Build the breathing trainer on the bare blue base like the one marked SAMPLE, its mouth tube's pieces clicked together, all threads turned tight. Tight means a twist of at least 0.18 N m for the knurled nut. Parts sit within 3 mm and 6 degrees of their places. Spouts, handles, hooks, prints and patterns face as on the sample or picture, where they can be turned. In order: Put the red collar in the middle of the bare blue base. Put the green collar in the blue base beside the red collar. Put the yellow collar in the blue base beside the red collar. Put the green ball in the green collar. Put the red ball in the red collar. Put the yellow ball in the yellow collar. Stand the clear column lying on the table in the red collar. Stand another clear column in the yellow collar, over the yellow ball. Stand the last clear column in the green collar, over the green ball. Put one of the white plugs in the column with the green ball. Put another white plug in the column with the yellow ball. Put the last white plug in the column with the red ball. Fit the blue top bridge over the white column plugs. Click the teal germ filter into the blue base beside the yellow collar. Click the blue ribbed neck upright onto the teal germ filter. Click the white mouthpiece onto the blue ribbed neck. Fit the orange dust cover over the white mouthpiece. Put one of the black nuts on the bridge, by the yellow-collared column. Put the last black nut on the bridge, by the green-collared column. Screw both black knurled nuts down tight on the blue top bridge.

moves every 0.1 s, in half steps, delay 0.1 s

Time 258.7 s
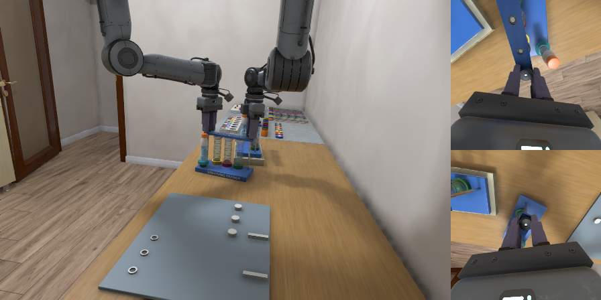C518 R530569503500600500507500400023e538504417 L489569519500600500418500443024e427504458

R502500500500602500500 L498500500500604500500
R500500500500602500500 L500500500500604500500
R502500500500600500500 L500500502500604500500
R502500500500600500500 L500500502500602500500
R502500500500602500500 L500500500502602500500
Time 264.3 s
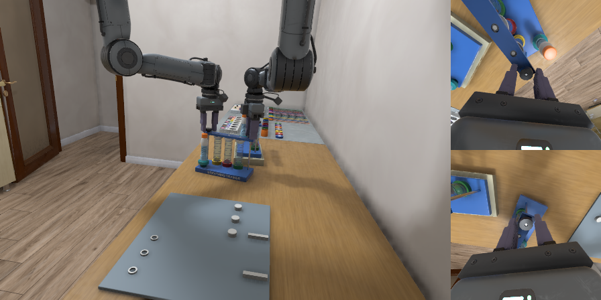C518 R530569503500600501542500409035e542503421 L489569519500600500419500441035e430504458

R500500500498400500465 L500500500500406500465
R502500500500400500500e512494515 L500500502500408502500
R500500500500422502500 L500500500500430502500
R498502498500464502500e498500502 L500500498500468500500
R500500500500492500500 L500500500500492500500
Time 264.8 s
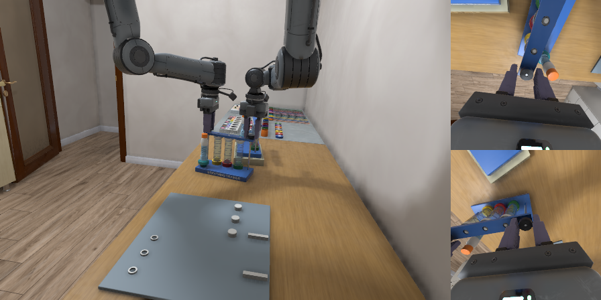C518 R530569503500600500596500471024e545502426 L489569519500600500483500401027e437503459

R500500500
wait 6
R502500502
hold
hold
R500500502500544500500 L498500500500540500500
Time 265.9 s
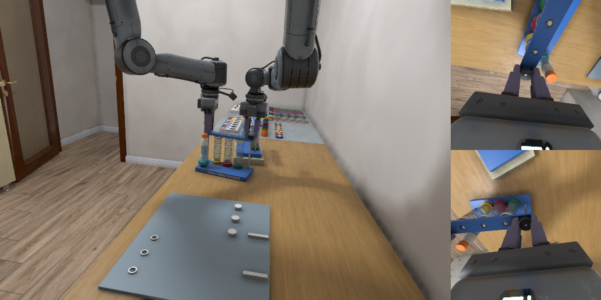C518 R530569503500600500596500471023e544502426 L489569519500600500484500401024e437503459

R500500502500588500500 L498500500500582500500
R500500500500600500500 L498500500500594500500
R500500500500600500500 L498500502500594500500
R500500500500602500500 L498500502500596500500
R498500500500602500500 L498500502500596500500
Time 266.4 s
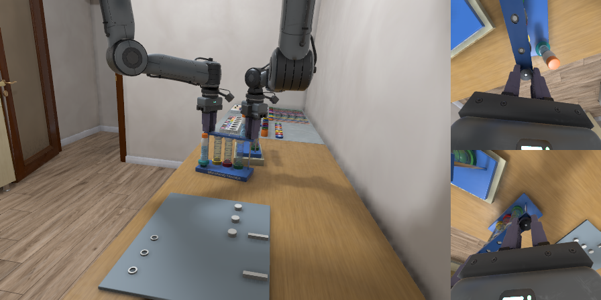C518 R530569503500600500544500410023e539504419 L489569519500600500421500439024e430504458

R498500500500602500500 L498500502500594500500
R500500500500602500500 L498500500502596500500
R500500500500600500500 L498500500502596500500
R500500500500600500500 L500500502500596500500
R500500500500602500500 L500500502500596500500
